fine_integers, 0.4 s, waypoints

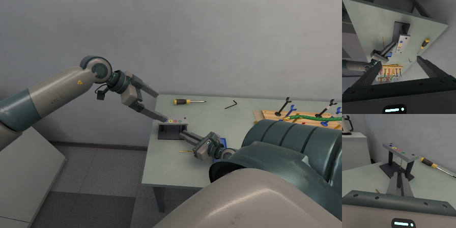R 398 -388 837, 92 4 -38, 5 -100 0, 13. L 469 -303 1041, -27 -60 -75, 91 -42 0, 128. Camera 113 -53 1485, 50 -44 -75, -66 -75 0
39820,-38807,83707,-25860,-634,-17356,1267,46864,-30269,104121,22185,14184,-8271,12797

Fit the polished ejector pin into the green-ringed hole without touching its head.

33391,-36666,87819,-24899,-4730,-15214,5796,46841,-30266,104123,22161,14173,-8264,12797
